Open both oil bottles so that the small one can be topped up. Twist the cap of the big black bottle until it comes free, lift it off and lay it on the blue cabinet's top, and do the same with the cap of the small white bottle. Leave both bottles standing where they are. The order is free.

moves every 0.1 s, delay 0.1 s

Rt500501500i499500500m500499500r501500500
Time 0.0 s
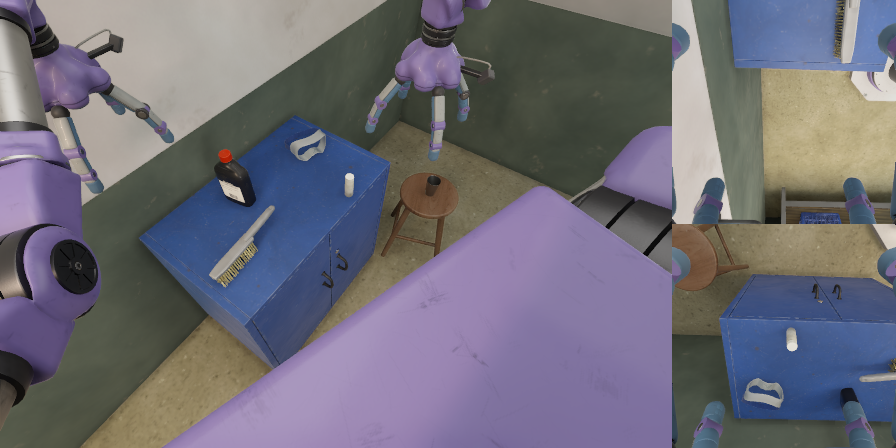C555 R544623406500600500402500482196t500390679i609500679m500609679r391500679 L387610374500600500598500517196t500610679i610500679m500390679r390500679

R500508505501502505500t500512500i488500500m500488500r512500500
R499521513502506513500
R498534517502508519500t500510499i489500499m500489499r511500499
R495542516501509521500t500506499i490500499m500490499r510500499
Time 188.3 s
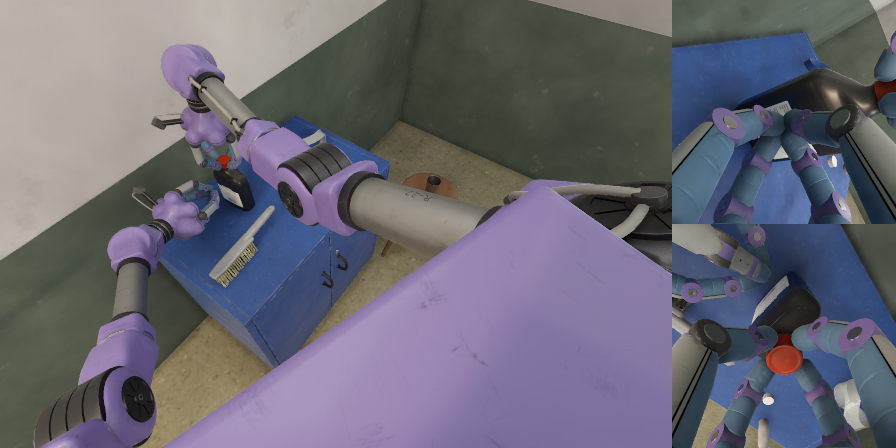C555 R421660412495600507555497583029t500478679i523500678m500526680r474500680 L407683402531534589495407537007t500512679i510499678m500485680r490498678

R502500495500507500500
R501502497500505500500
R500501499500503500500
R500502500
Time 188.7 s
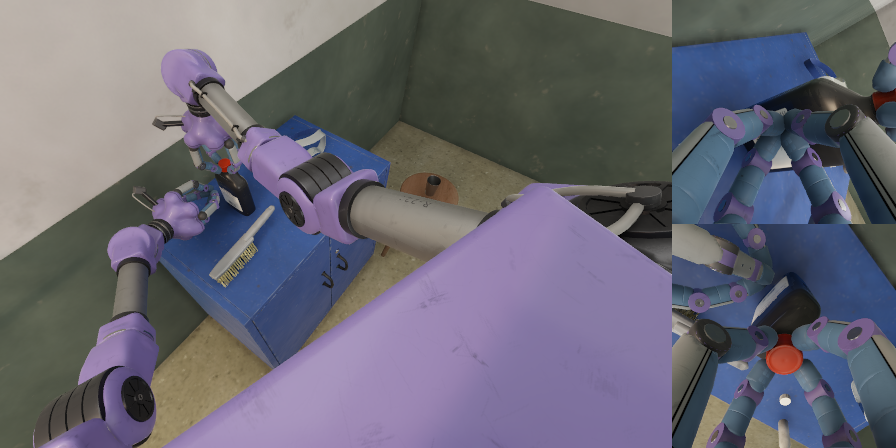C555 R421661411495600507562497578029t500478679i523500678m500526680r474500679 L407683402531534589495407537007t500512679i510499678m500485679r490498678

hold
hold
Li497500499
hold
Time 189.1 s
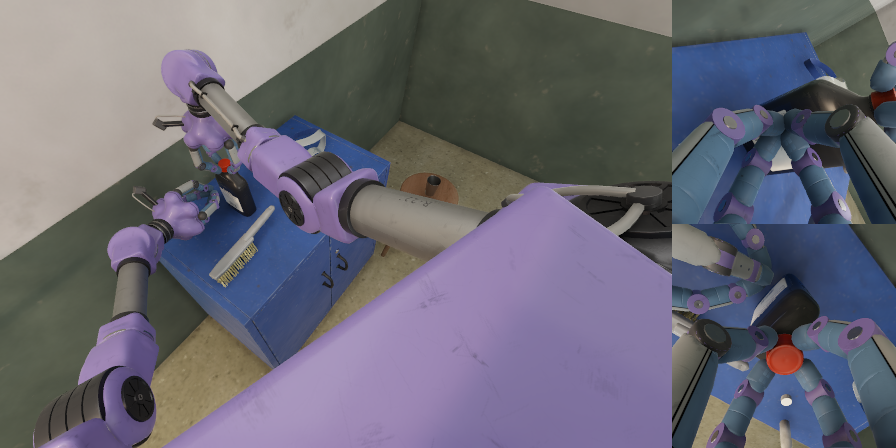C555 R421661411495600507562497578029t500478679i523500678m500526680r474500679 L407683402531534589495407537007t500512679i510499678m500485680r490498678

hold
hold
R500498500
hold
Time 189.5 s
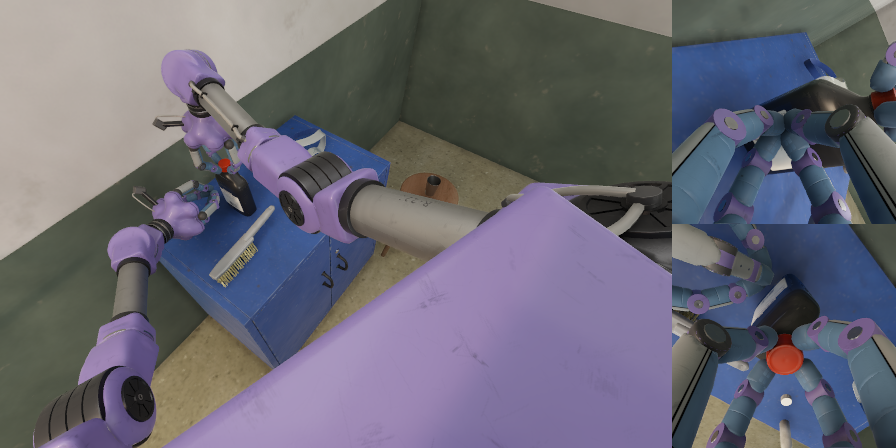C555 R421661411496600507562497578029t500478679i523500678m501526680r474501679 L407683403531534589495407537007t500512679i510499678m500485680r490498678

hold
hold
R500498500
hold
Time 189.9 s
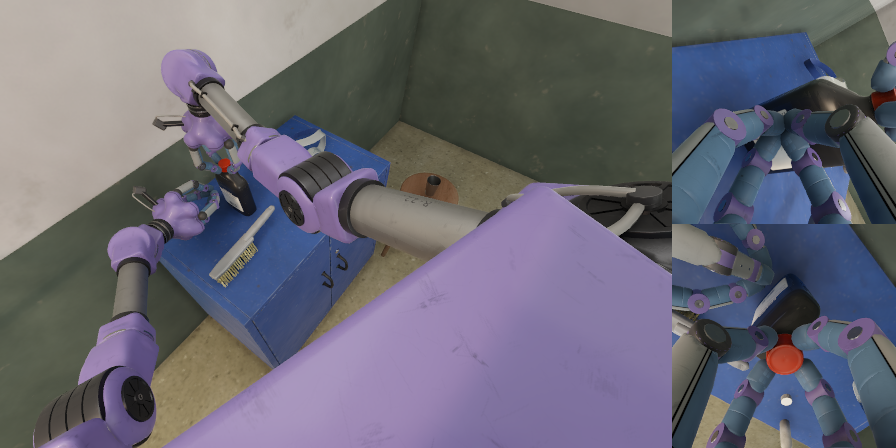C555 R421661411495600507562497578029t500478679i523500678m501526680r474501679 L407683402531534589495407537007t500512679i510499678m500485680r490498678

hold
R500498500
R500500500t500506497i492501496m499488494r509499496
Rt500502499i498500499m500496499r503500499
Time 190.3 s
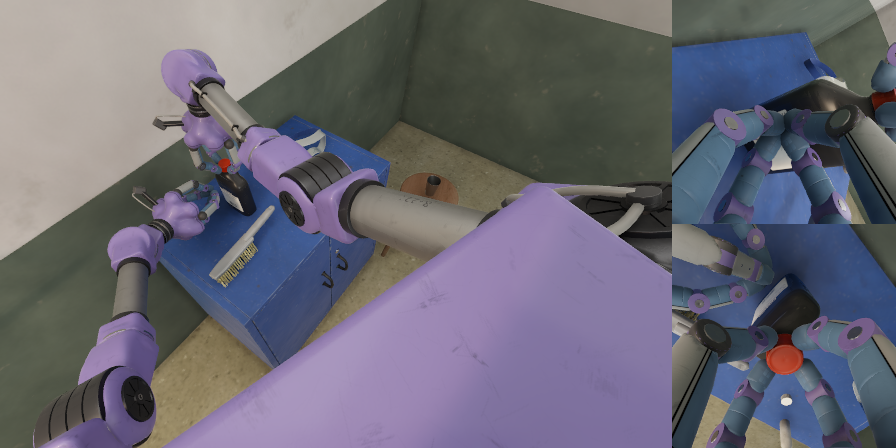C555 R421661411495600507562497578029t500478679i523500678m501526680r474501679 L407683402531534589495407537007t500512679i510499678m500485680r490498678

Rt500499500i501500500m500501500r499500500
Rt500497500i503500500m500503500r497500500
Rt500494499i505500499m500505499r495500499
Rt500482499i517500499m500515498r484499499
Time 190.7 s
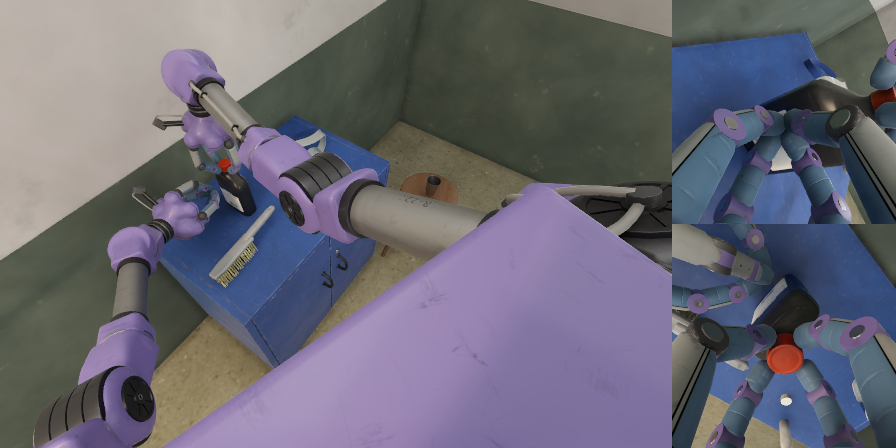C555 R421661411495600507562497578036t500475679i527500678m501530680r471501679 L407683403531534589495407537007t500512679i510499678m500485680r490498678

Rt500486500i514500501m499515498r489499500
Rt500491500i509500501m499511498
Rm499501500r499500500
Rm500496501
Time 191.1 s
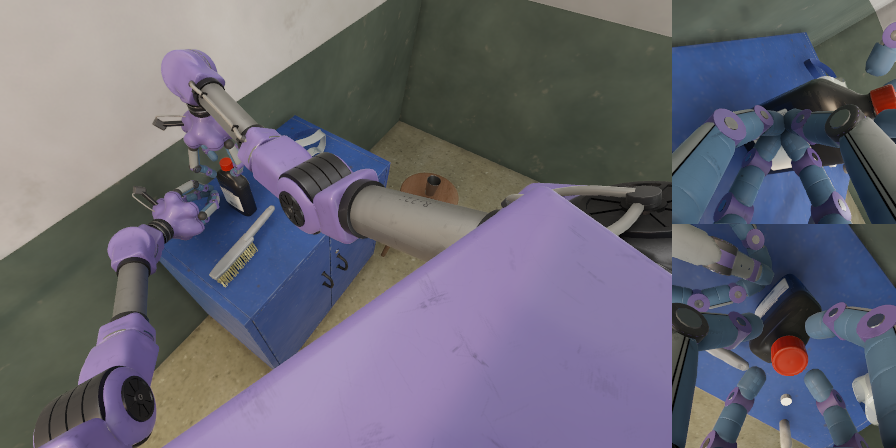C555 R421661411495600507562497578063t500461679i539500679m500543678r461500679 L407683403531534589495407537007t500512679i510499678m500485680r490498678

R500501500499504500500
R501502502498519500500m500497500
R501502504496534499500
R502500505495542499500
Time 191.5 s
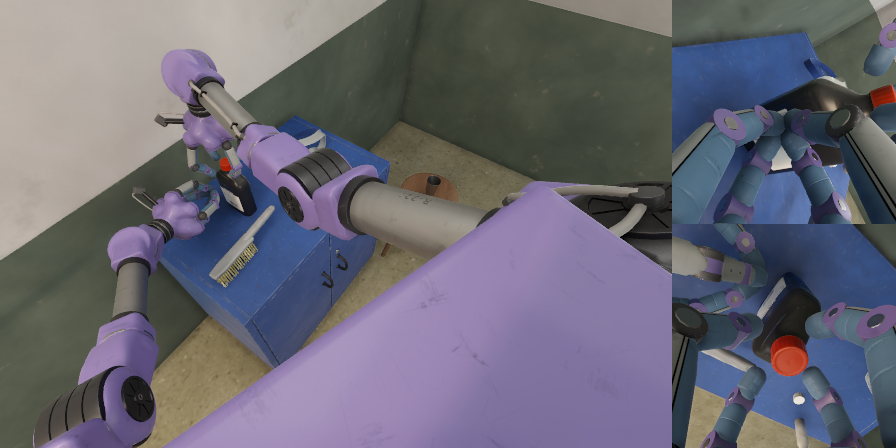C555 R422662412497600505580499560059t500461679i539500679m500539679r461500679 L407683403531534589495407537007t500512679i510499678m500485680r490498678

R502499504495539499500
R501499502497523500500
R500499501499508500500
hold
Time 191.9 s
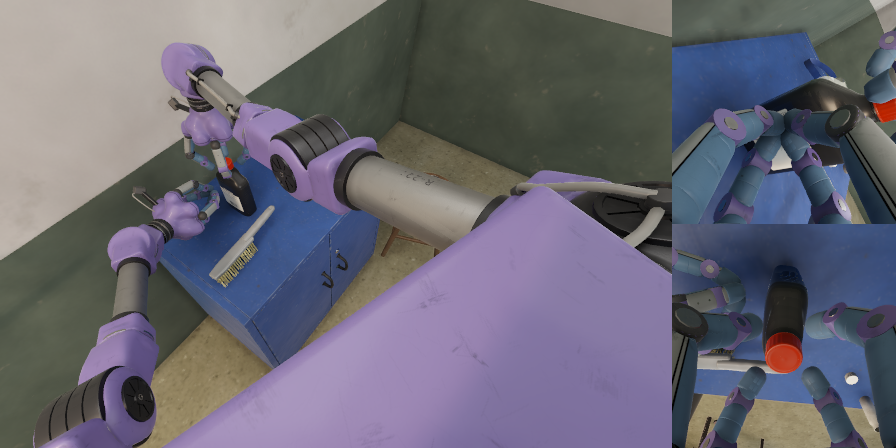C555 R422661413499600501596501527059t500461679i539500679m500539679r461500679 L407683402531534589495407537007t500512679i510499678m500485680r490498678

hold
Rt500505500i495500500m500495500r505500500 L501500503
L502500506
Rt500505500i495500500m500495500 L503499507
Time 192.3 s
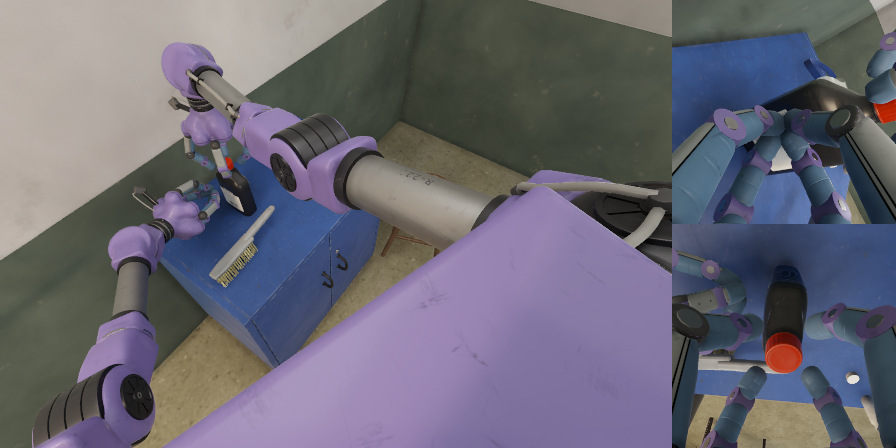C555 R422661413499600501596500527052t500465679i536500679m500536679r464500679 L407683404531534589495407537007t500512679i510499678m500485680r490498678

Rt500505500i495500500m500495500r505500500 L503500506
Rt500505500i495500500m500495500r505500500 L502500506
Rt500505500i495500500m500495500r505500500 L501500506
Rt500505500i495500500m500494500r505500500 L501500504
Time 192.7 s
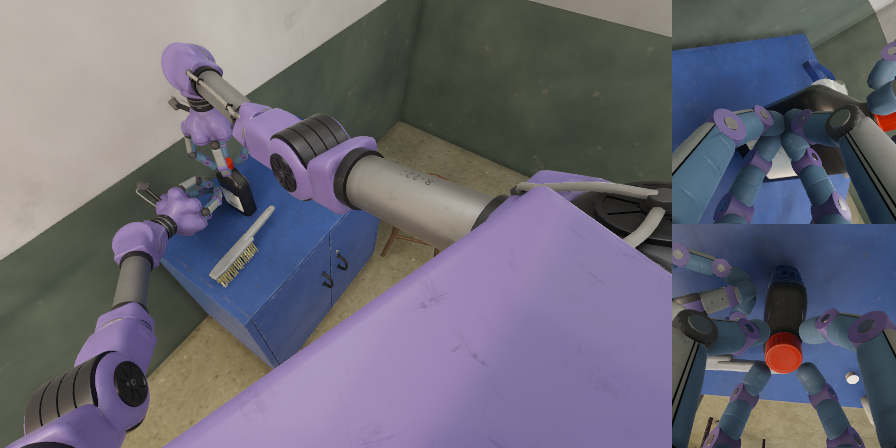C555 R422661413499600501596500527040t500470679i531500679m500530679r469500679 L408683406531534589495407537007t500512679i510499678m500485680r490498678

Rt500505500i495500500m500494500r505500500 L501500503
Rt500505500i495500500m500494500r505500500 L501500502
Rt500505500i494500500m500494500r505500500 L501500502
Rt500500499i494500500m500499500r501500500
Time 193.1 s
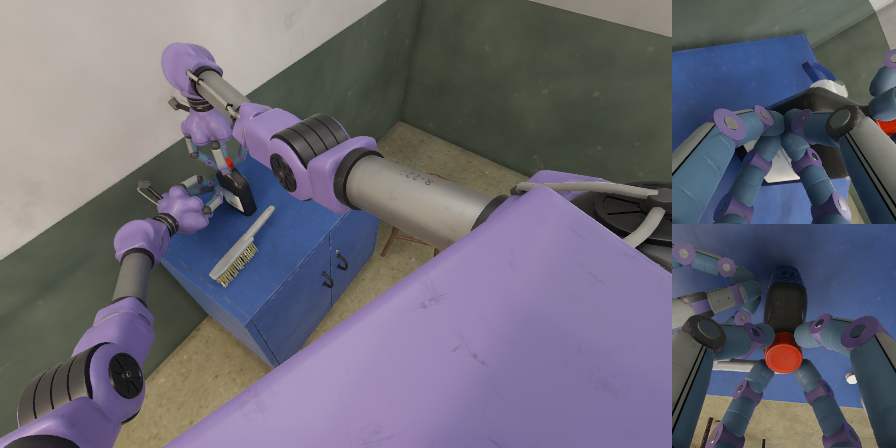C555 R422661413499600501596500527031t500475680i525500679m500526680r474500679 L409683407531534589495407537007t500512679i510499678m500485680r490498678

Rt500503498i497500498m500495497r503500498
Rt500506497i493500496m500491495r508500496
Rt500508497i492500495m500489495r510500495
Rr509500496
hold
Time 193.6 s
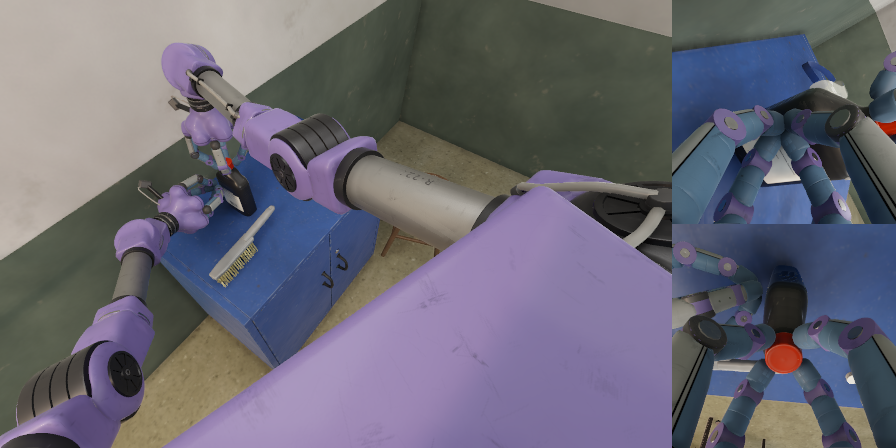C555 R422661413499600501596500527030t500476679i524500679m500525679r475500679 L409683407531534589495407537007t500512679i510499678m500485680r490498678

hold
R500501500500492500500
R501503500500483500500
R501502500500474500500
R500502500500466499500i491499496m500489495r510501496
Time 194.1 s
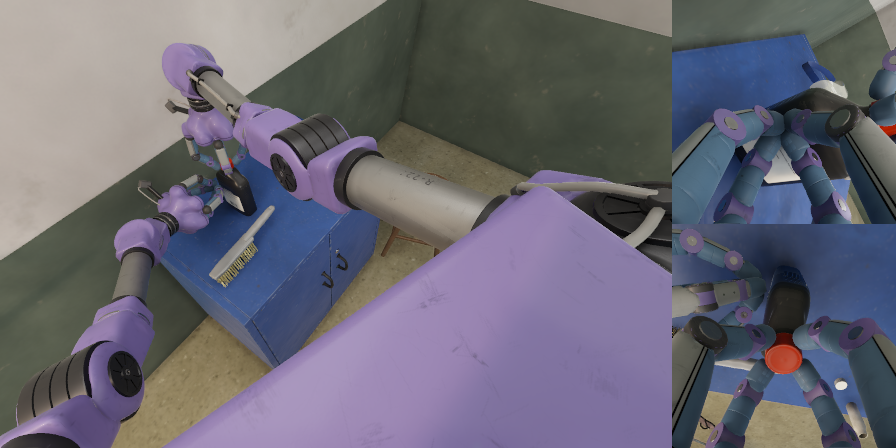C555 R422661413499600501588501547029t500476679i524501679m500525679r475499679 L409683407531534589495407537007t500512679i510499678m500485680r490498678

R501502500500458499500t500508496i490499495m501488494r511501495
R501502500500452500500i489499494m501486493r512501494
R501502500500450500500t500509496 L500500500
R501502500500450499500m500487494
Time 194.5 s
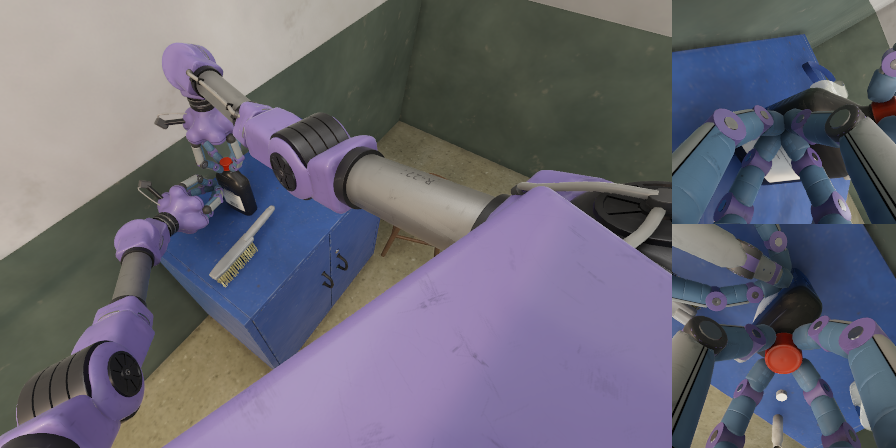C555 R422661413499600501540500592029t500476679i524501678m500524679r475499678 L409683407531534589495407537007t500512679i510499678m500485680r490498678

R500502500500450499500i489499495
R500502500500450500500
R500502500500450500500
R501502499500450499500
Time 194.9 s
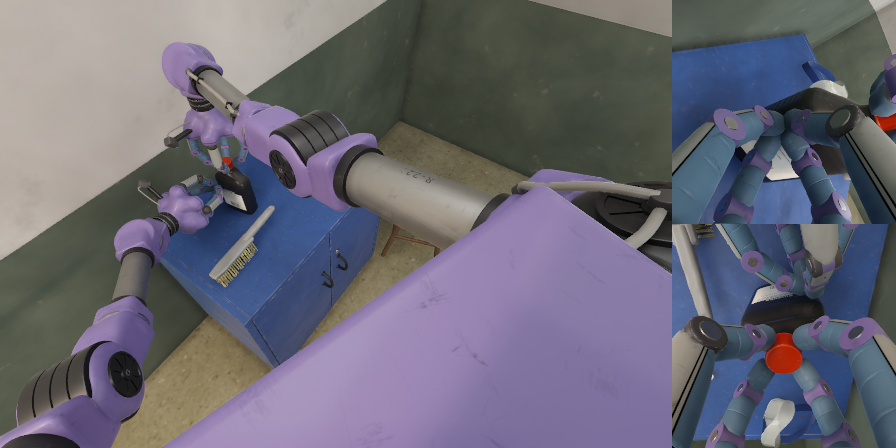C555 R422661413499600501469499595029t500476679i524501678m500524679r475499678 L409683407531534589495407537007t500512679i510499678m500485680r490498678

R501502499500451499500
R500502499500454500500
R500502500500460500500
R500502500500475500500
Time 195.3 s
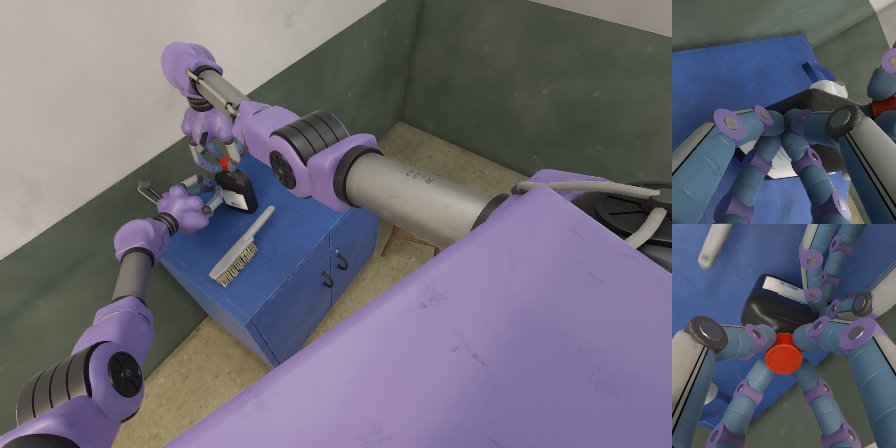C555 R422661413499600501417499556029t500476679i524501678m500524679r475499678 L409683407531534589495407537007t500512679i510499678m500485680r490498678

hold
Ri489498495m501487494r512502495
R500502499
hold
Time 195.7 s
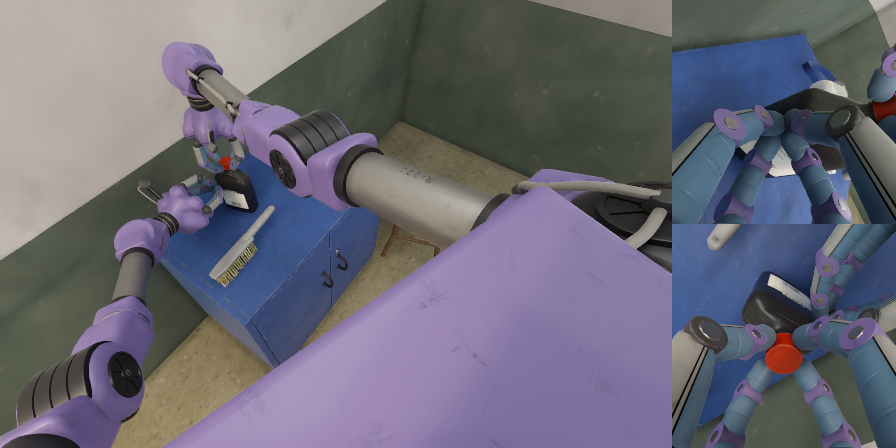C555 R422661413499600501413499549029t500476679i524500678m500524679r475500679 L409683407531534589495407537007t500512679i510499678m500485680r490498678

hold
R500502499500487500500 L500500501
R500502499500473500500 L501500502
R500502499500462500500 L501500503
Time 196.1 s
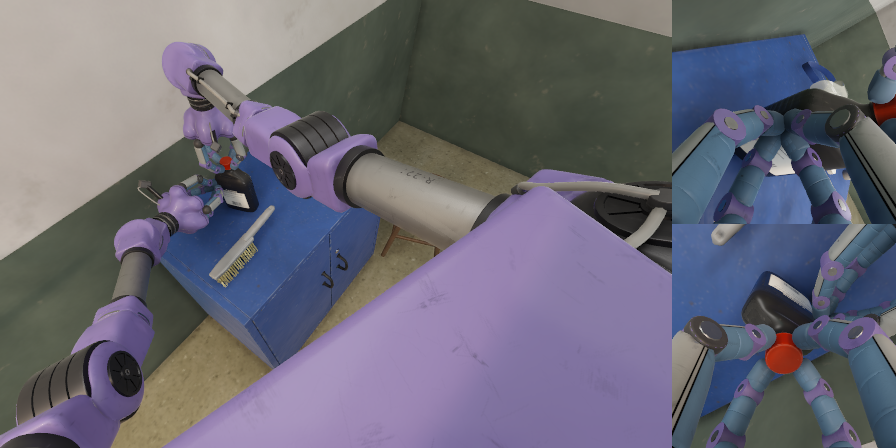C555 R422661413499600501405499532029t500476679i524500678m500524679r475500679 L409683408531534589495407537007t500512678i510499678m500485680r490498678

R500502499500455500500 Lt500496498i496500497m500507496r505499498
R499502498500451499500 L501500502t500493496i491500494m500511493r509499495
R499502498500450499500 L501500502i492500495
R499502499500449500500 L501500502t500498499i498500499m500505498r502499499
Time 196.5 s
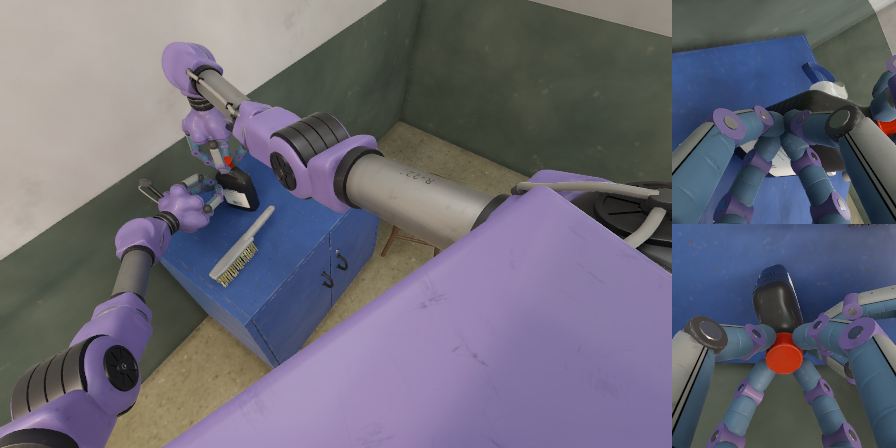C555 R422661413500600501406500465029t500476679i524500679m500524679r475500679 L409683408531534589495407537006t500511678i509499677m501486679r491498677

R499502499500449500500 Lm500504498r501500499
R499502499500450500500
R499503498499450500500 Lm500506497
R499503498499450500500 Lt500495497i493501496m500510494r507500496
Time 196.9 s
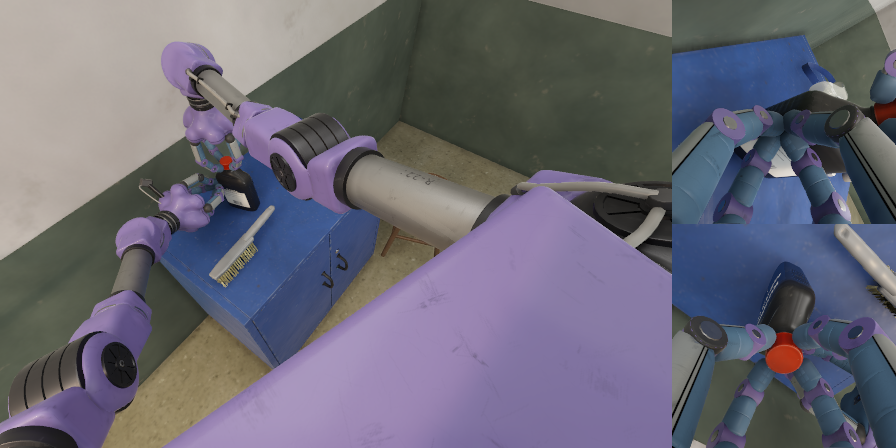C555 R422661413500600501446501416029t500476679i524500679m501524679r476500679 L409683409531534589495407537007t500511678i510498678m501485679r490498678

R499502499500450500500 Lt500498499i498501499m500505497r502500499
R499502499500450500500
R499503499500451500500m498487494
R499502499500452500500
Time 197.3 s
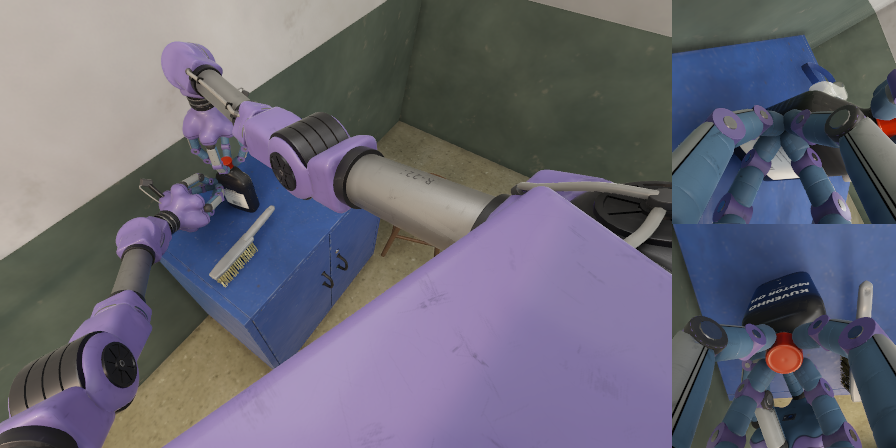C555 R422661413500600501515501401029t500476679i524500679m501525679r476500679 L409683409531534589495407537007t500512678i510499678m501485679r490498678

R500501499500462500500
R500499499499478500500
R499497499499491500500
R499495500
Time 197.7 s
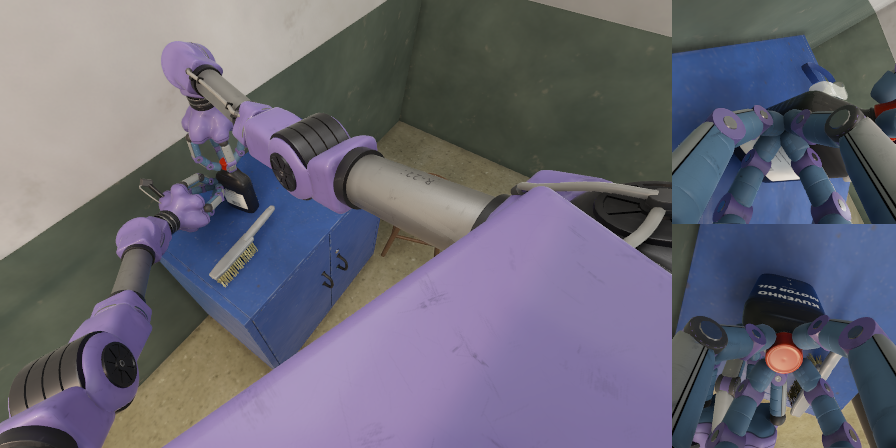C555 R422660413500600500558500419029t500476679i524500679m500525679r475500679 L409683409531534589495407537007t500512678i510499678m501485679r490498678

R500495500
R500497500
hold
hold
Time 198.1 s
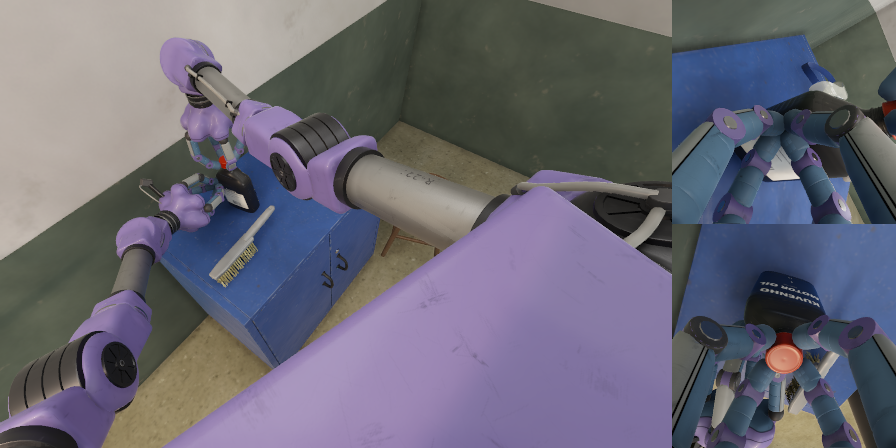C555 R422659413500600500558500419029t500476679i524500679m500525679r475500679 L409683409531534589495407537007t500512678i510499678m501485679r490498678

hold
R500496500
R500492500 L499500498
R500489500i489500495r511500495 L498500494
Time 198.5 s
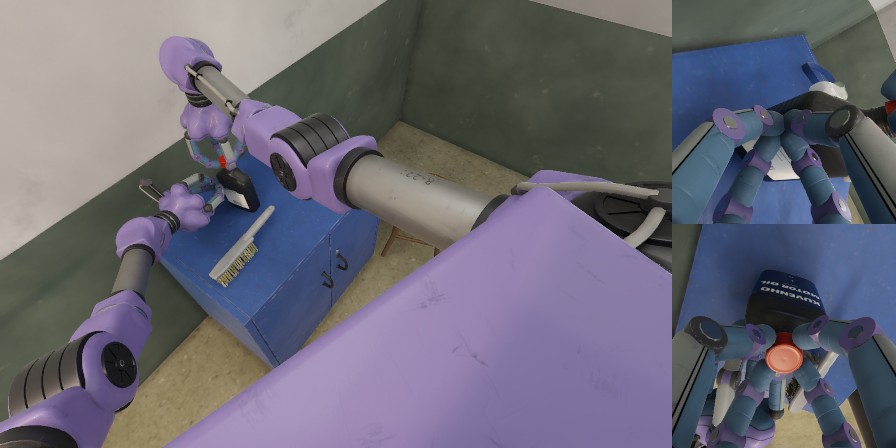C555 R422657413500600500558501419029t500476679i524500679m500525679r475500679 L409683408531534589495407537007t500512678i510499678m501485679r490498678

R500488500 L496500490
R500487500 L495500486
R500487500 L495500484
R500491500 L497500489
